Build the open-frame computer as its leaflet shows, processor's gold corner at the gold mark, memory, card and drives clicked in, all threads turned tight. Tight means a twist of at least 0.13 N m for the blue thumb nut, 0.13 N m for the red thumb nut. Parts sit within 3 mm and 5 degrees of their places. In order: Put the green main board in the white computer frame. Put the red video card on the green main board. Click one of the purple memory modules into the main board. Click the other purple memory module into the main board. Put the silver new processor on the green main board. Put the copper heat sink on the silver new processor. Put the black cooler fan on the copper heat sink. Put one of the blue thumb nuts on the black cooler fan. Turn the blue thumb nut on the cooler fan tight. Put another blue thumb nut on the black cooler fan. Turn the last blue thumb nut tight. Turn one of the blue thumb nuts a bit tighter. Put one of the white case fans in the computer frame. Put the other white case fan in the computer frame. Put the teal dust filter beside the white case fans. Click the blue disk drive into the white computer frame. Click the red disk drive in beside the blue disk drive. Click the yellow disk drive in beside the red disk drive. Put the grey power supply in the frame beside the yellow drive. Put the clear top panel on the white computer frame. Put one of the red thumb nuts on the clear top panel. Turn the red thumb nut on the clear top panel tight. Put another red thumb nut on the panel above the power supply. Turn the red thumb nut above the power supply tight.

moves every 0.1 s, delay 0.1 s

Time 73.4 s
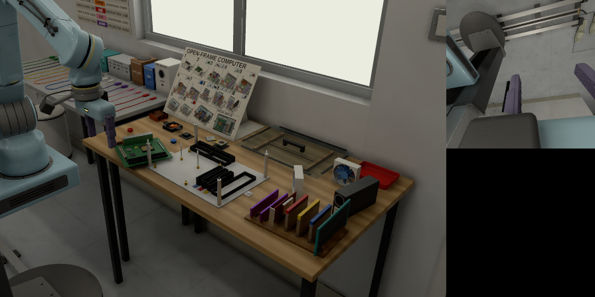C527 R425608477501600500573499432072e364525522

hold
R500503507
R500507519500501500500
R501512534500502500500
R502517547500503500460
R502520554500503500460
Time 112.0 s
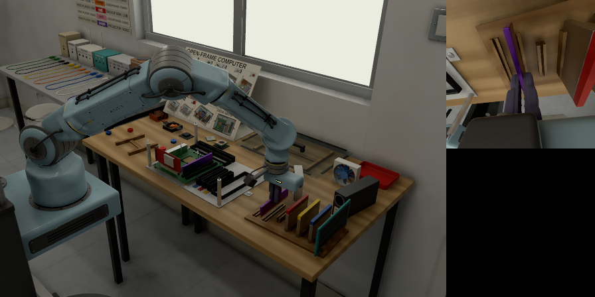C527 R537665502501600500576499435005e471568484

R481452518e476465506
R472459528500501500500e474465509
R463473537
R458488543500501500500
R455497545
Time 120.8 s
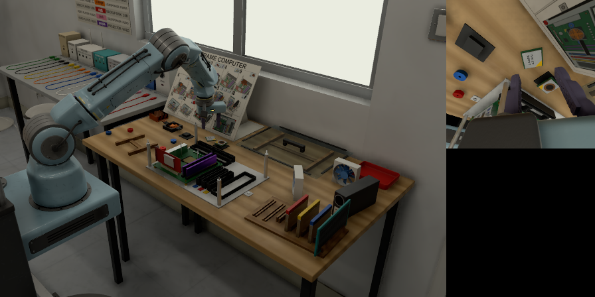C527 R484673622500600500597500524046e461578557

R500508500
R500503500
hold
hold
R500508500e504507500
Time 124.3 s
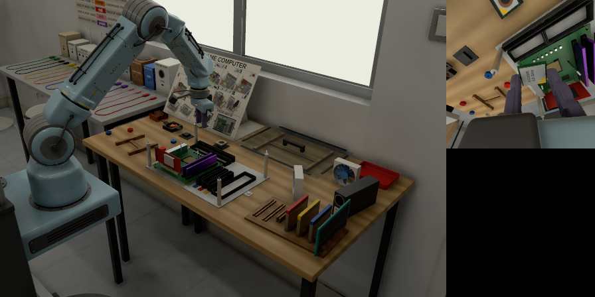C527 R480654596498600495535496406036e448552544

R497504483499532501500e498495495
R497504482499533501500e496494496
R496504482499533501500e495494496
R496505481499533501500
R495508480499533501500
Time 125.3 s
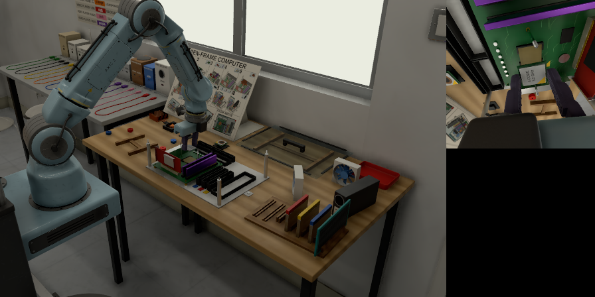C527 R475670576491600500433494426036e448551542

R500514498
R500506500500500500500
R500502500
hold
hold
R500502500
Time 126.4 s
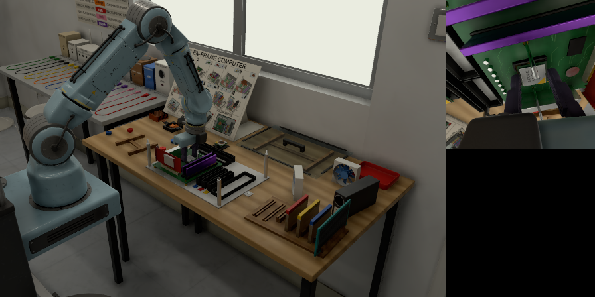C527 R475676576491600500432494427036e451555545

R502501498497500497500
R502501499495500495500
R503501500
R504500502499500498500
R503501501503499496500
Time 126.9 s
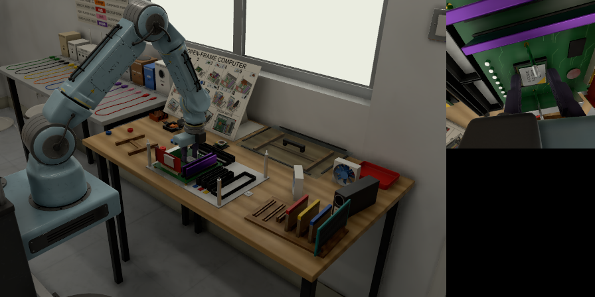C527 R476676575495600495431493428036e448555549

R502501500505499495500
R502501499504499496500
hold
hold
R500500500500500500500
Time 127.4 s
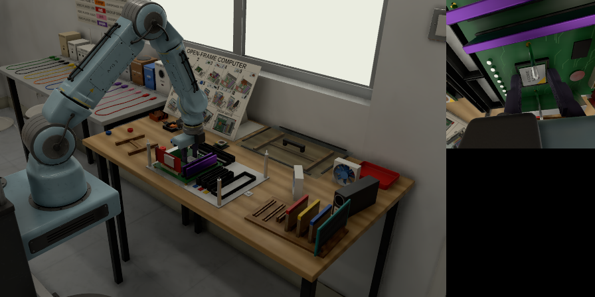C527 R476676576500600500431500428036e447554548

hold
hold
hold
R500500500500500500510
R500500500500500500507
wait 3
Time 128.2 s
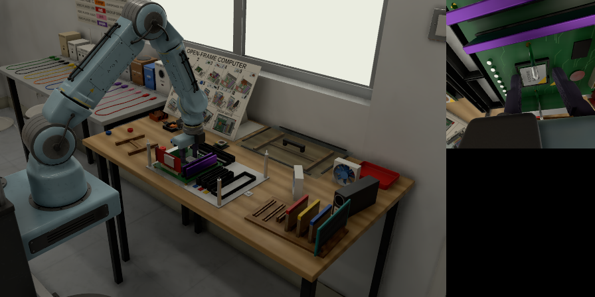C527 R476676576500600500431500428043e447554548

R501500500
R503498500
R502490501500499499500
R499479502
R494467510500494500500
R489460520500488501500
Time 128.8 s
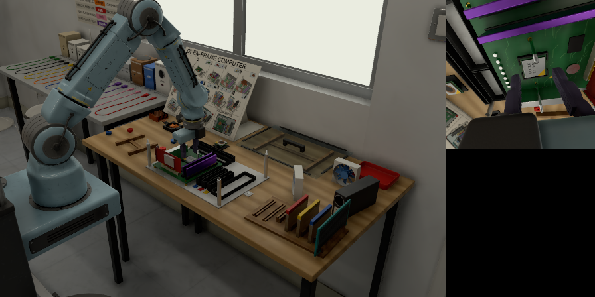C527 R476667578501600501434501425043e443548545

R484466530500480500500
R479478538500473500522
R479492539499469500500
R481499536499468500500
R482502533500468500500
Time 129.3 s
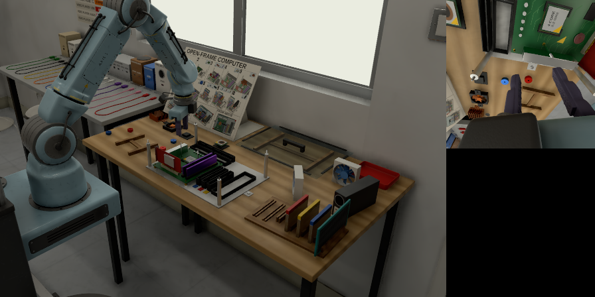C527 R466657596501600500478500402043e436546549

R483503531501468500500e505510510
R484503529500468500500
R485503529500468500500
R484503529500468500500
R485503527500468500500
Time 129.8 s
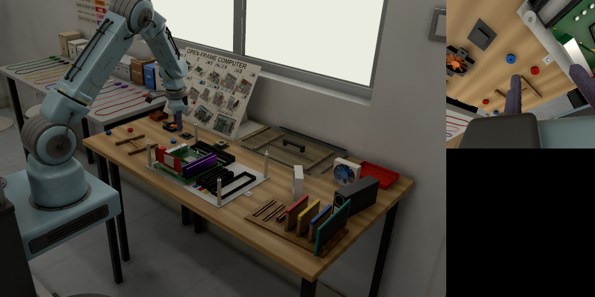C527 R457659613501600500538500407065e438552556

R485503527500468500500
R485502527500469501500
R485502527500468501500
R486502527500468500500
R485503527501468500500
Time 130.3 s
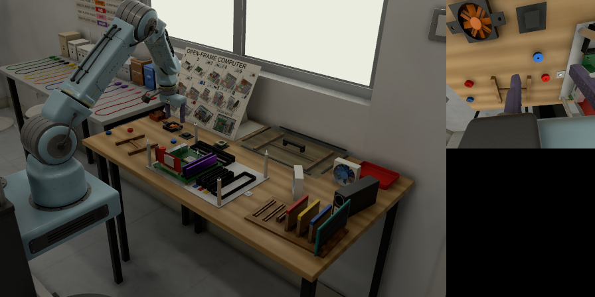C527 R449660627500600500584500445065e439559563

R484503527501468500500
R485502528500468500500e502518516
R485502529500469500500
R484503530500468500500
R483503530500468500500
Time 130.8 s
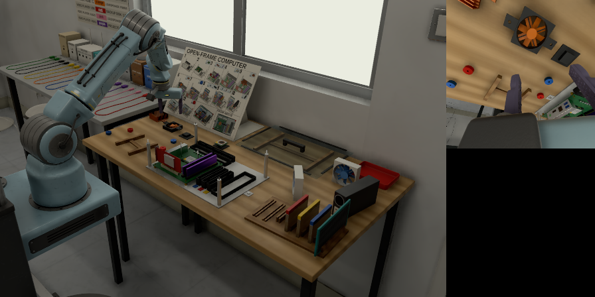C527 R440661643500600500600500503065e438568573

R481503533501468500500
R481504535501468500500
R479505538500469500500
R477507541500471500500
R481512532500479500500
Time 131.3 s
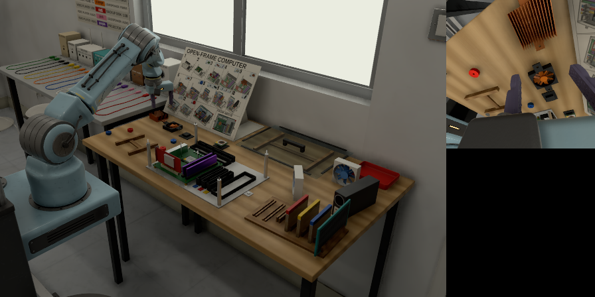C527 R429664663500600500581500558065e430583587

R489517519501488500500
R497515508501495500500
R499510503
R500504501
hold
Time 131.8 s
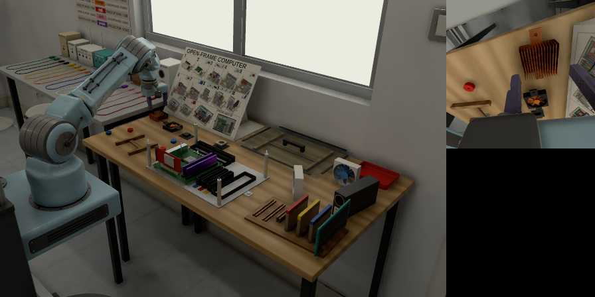C527 R426670668500600501574500567065e427591591

hold
hold
R501509499
R501518498500499500500
R501521499
R501517500
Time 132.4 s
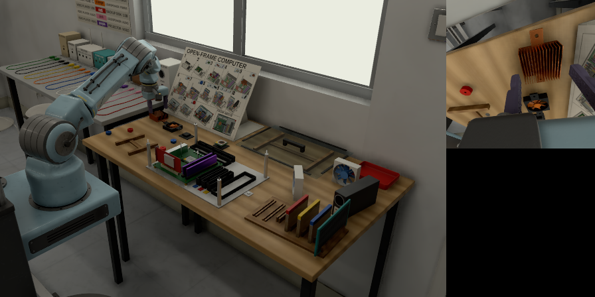C527 R426675667500600501574500568065e428594592

R501513501
R501509501e502509503
R501505501e502506501
Re501502500
hold
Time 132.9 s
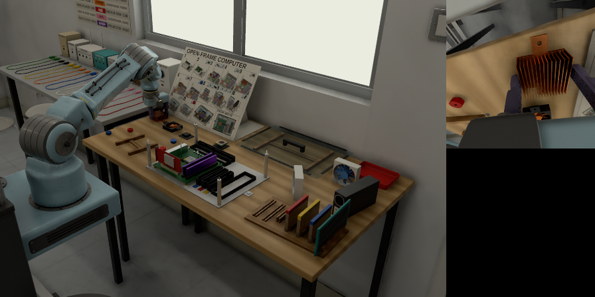C527 R427680668500600501574500568065e429597593

R500500500500500500460
R500500500500500500460
R500500500500500500460
R500500500500500500490
R500500500500500500490
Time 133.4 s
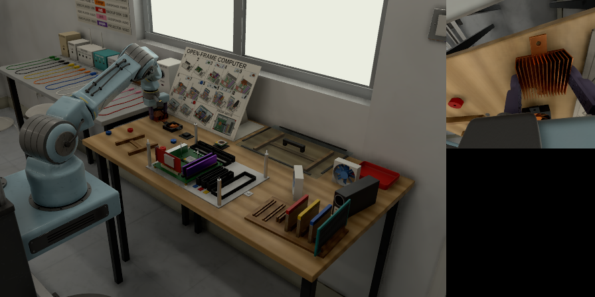C527 R427680668500600501574500568058e429597593

R500500500500500500490
hold
hold
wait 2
R501490496
R504480490
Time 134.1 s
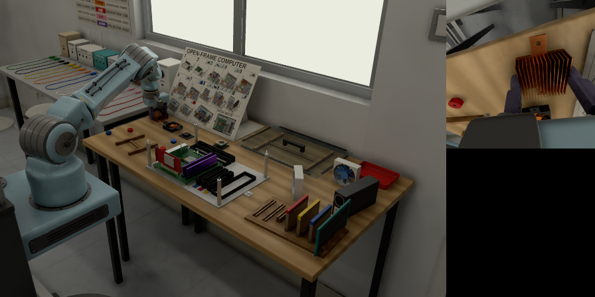C527 R427680668500600500574500568057e429596592

R511476474
R518479458
R522483448500499500500e530460462
R522486446e528464460
R522488445500499500500e523466460
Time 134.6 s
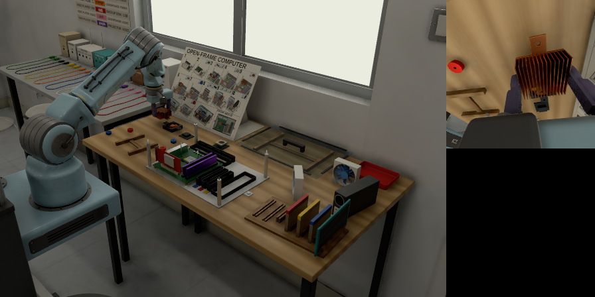C527 R435670648500600501573500568057e442576576

R522488445500499500500e520468459
R522488445499498500500
R522488445
R522488445500499500500
R523489445500499500500
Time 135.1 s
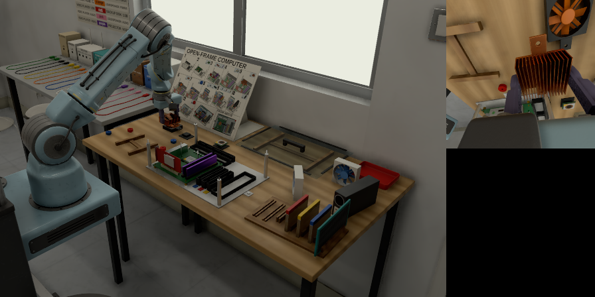C527 R447664619500600500572500570057e450560553

R523489445500498500500
R522488446e506480454
R522488446500499500500e504482454
R522489446500499500500e501483455
R521490446
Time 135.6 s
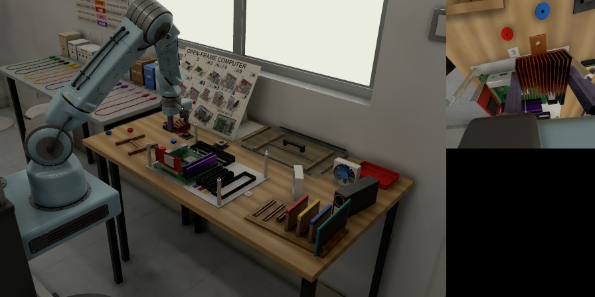C527 R459658589500600501570500572057e453549528

R520492450500499500500
R516499461
R511505474
R506507487
R503506495
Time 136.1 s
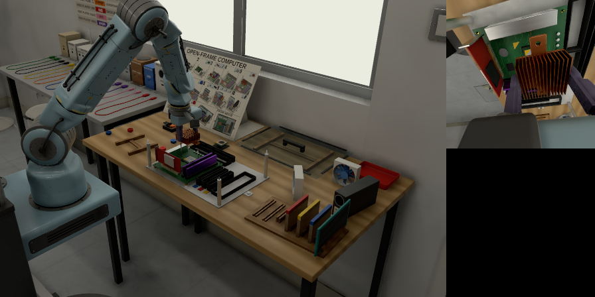C527 R468657568500600501569500572057e453546515

hold
hold
hold
hold
R500500500
R500502500
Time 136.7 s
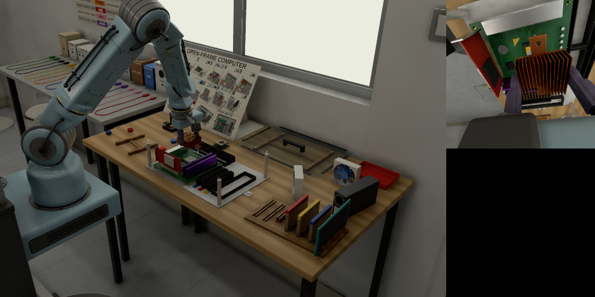C527 R468659567500600501569500573057e453546515

R499504500
R499505500501501500500
R500505500
R500504500
R500503500
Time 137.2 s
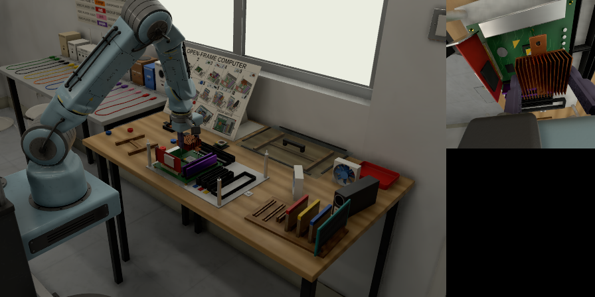C527 R468662567499600501570500572057e455548516

R500502500
hold
hold
R500505500
R500512500
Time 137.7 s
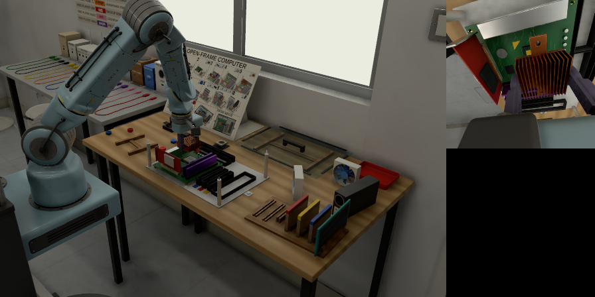C527 R468663567500600501569499572057e456549517

R500516500
R500515500
R500513500
R500510500
R500507500
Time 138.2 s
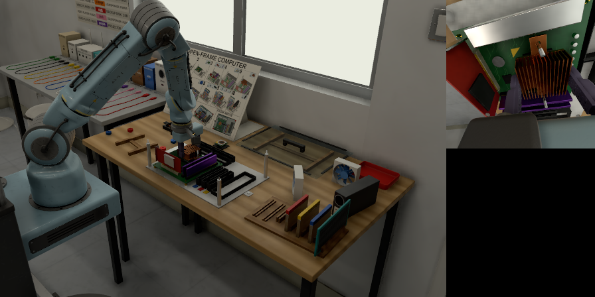C527 R468671567499600501569500572057e459553521

R500506500
R500504500
R500503500
hold
hold
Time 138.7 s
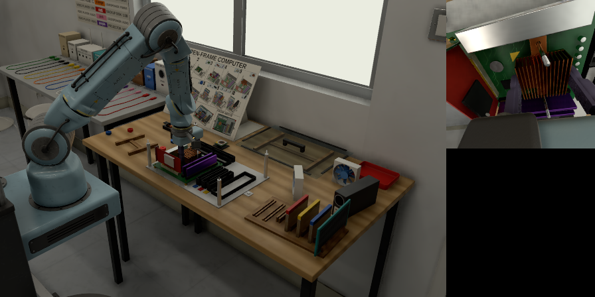C527 R468674567499600501569500572057e460554523

hold
R500500500500500500510
R500500500500500500506
hold
hold
hold
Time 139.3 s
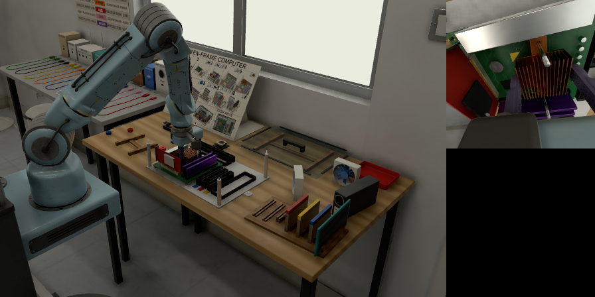C527 R468674567499600501569500572064e460554523

R499500499
R499495499e499498495
R500486499e496493490
R499473502e489486487
R498461506e482480485
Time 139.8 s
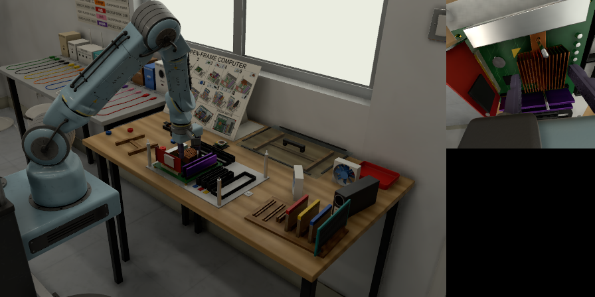C527 R467668567500600501569499572064e458551519

R495458517e481481492
R490462533e484488507
R485475547499500500503e491497523
R483490554499500500503
R483501556
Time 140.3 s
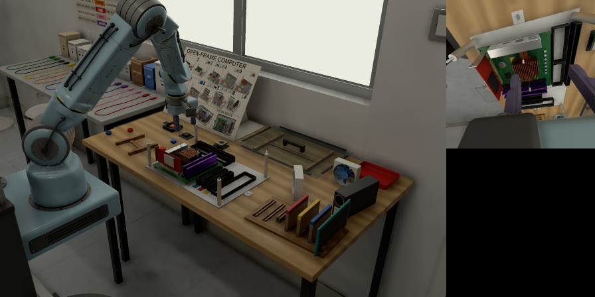C527 R461651586500600501569500572067e451547526

R483505557
R483506557
R483507557
R483508556501499499500
R482508556e494525543
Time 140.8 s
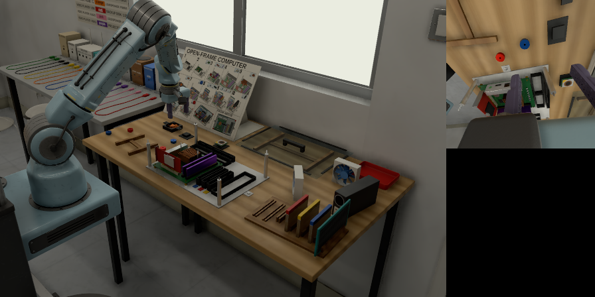C527 R452655617500600500569500572067e449557550

R483513554e494530543
R484522551
R488529540500500500500
R493532525
R497528512
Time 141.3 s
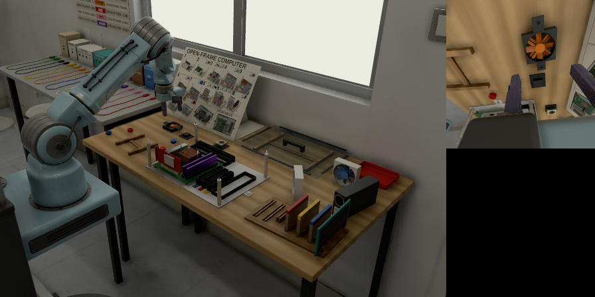C527 R444667641500600500569500573067e446574571

R499519505
R500510501
hold
hold
hold
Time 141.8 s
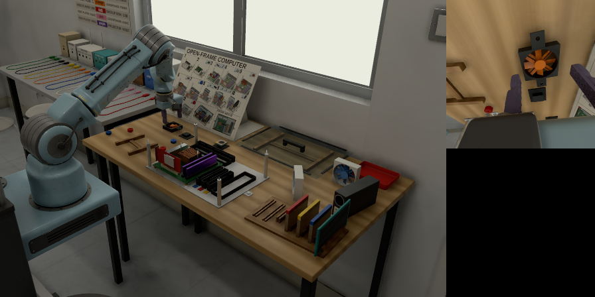C527 R444673642500600501569500572067e446578573

hold
R500507500
R501515500
R501517500
R500514500
R500511501
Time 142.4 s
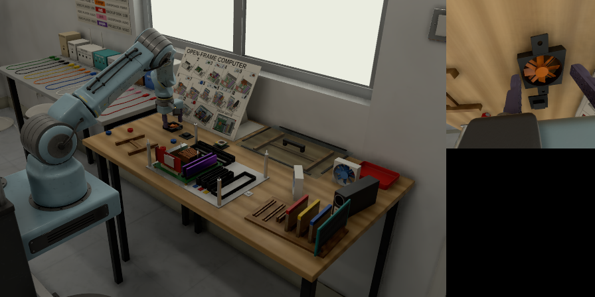C527 R445679642500600501569499573067e447582575

R501508501
R501504501
hold
hold
R501500500500500500460
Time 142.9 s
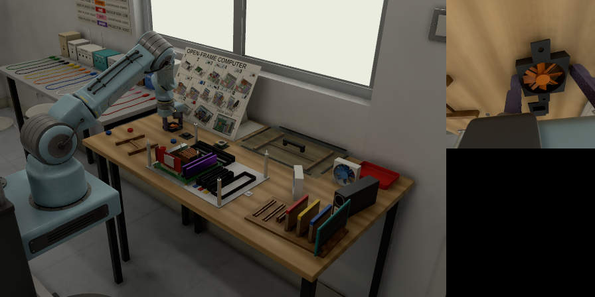C527 R445681642500600501569500573067e447583576

R500500500500500500460
R500500500500500500460
R500500500500500500460
R500500500500500500490
R500500500500500500490
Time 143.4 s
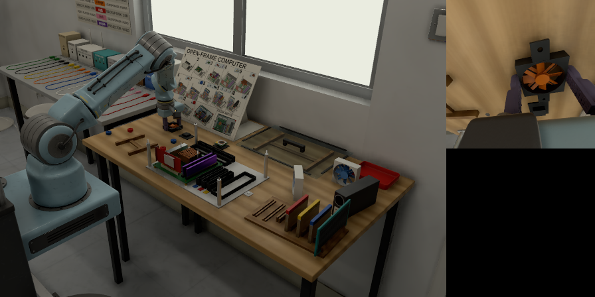C527 R445681642500600501569500573057e447583576

R500500500500500500490
hold
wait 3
R500489499
R501476498
R502462494e500476485
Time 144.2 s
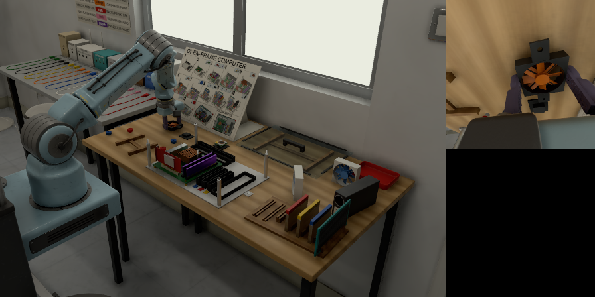C527 R445676642500600501569499573057e446580574

R503454488e501469478
R507453475
R511460464
R514473455
R516484448
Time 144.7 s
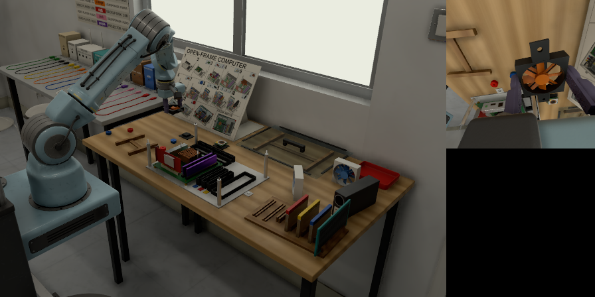C527 R450655627500600501569499573057e448561557

R517491444
R517495444e507479457
R517497444e506482457
R517497444e503483458
R516497444e500484458
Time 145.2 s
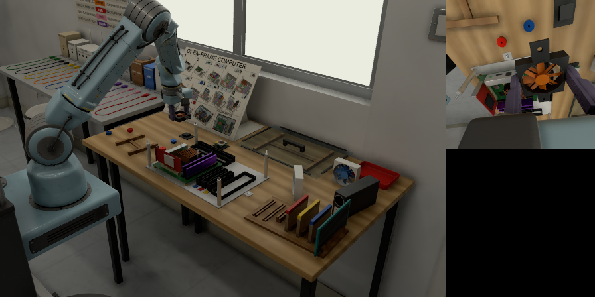C527 R459652597500600501569499573057e451549533

R517499444
R517506446
R515513450
R511521464
R507524479
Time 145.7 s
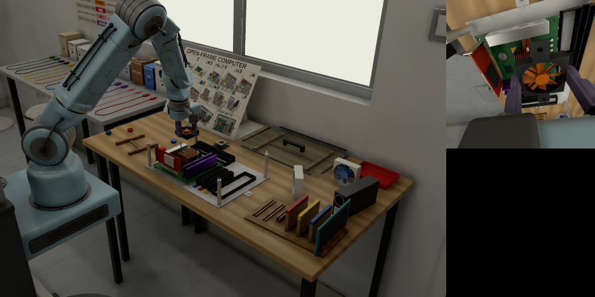C527 R467656570500600501569499573057e452545516

R503520491
R501512497
hold
hold
hold
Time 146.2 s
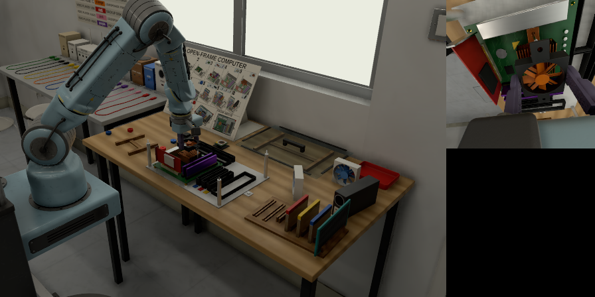C527 R468663567500600501569499573057e455548517

R500500500
R500503500
R500505500500501500500
R500505500
R500505500
R500506500
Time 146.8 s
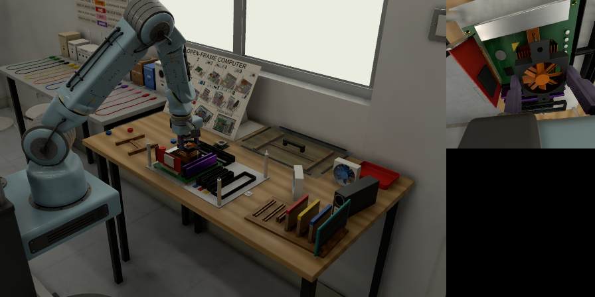C527 R468664567500600501569499572057e456549519

R500506500
R500505500
R500505500
R500506500
R500506500
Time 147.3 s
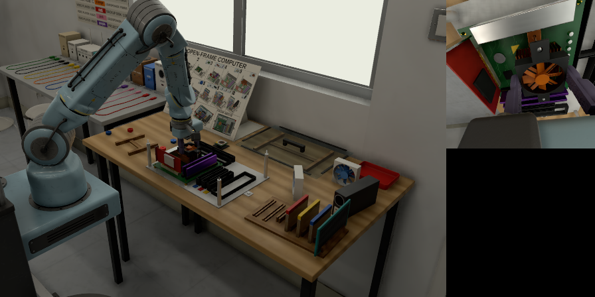C527 R468668567500600501569499572057e457551520

R500504500
R500502500
hold
hold
R500500500
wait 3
R500500500500500500510
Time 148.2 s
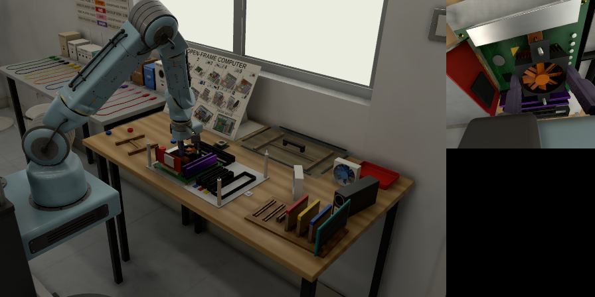C527 R468669567500600501569499572057e458551521

R500500500500500500506
hold
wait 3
R499497499
R499489499
R499481500
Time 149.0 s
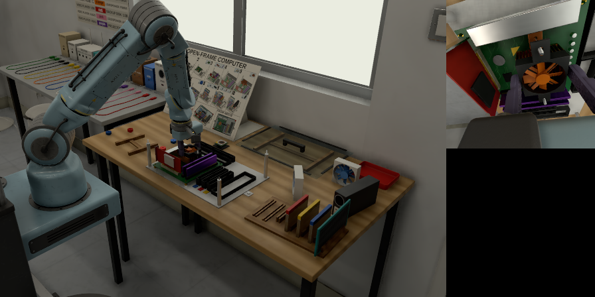C527 R467668567500600501569499572063e456550520

R500473500
R498470504
R494473517500501500500
R489480533500503500467
R485489545500505500500
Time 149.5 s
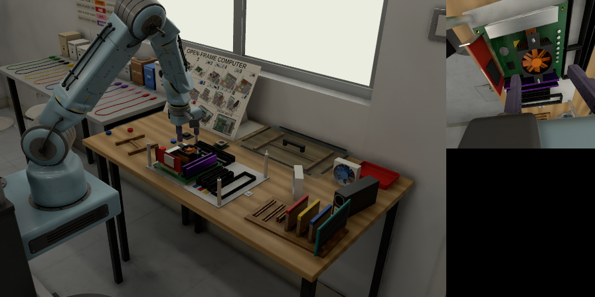C527 R466654572501600501570499571063e450544519

R482495551500506500500
R482499553500506500500
R481503552500507500500e501515539
R482512551500507500500
R485523545500505500500
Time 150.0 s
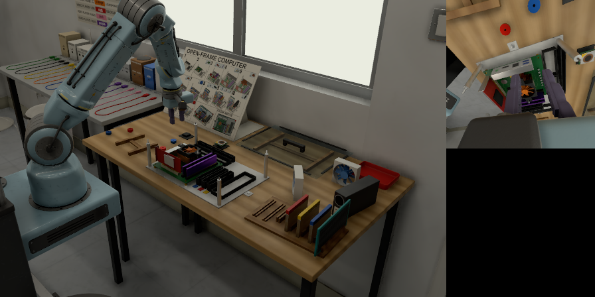C527 R456653600500600501578499562030e449551540

R489535534500503500500
R493540521
R497534509
R499524503
R500514500
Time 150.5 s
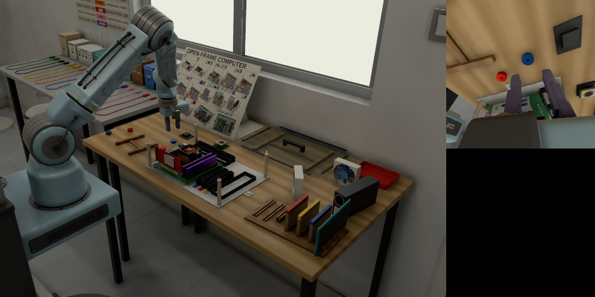C527 R451670613500600500581500559030e451563555

R500507499
R500502500
hold
hold
R500506500
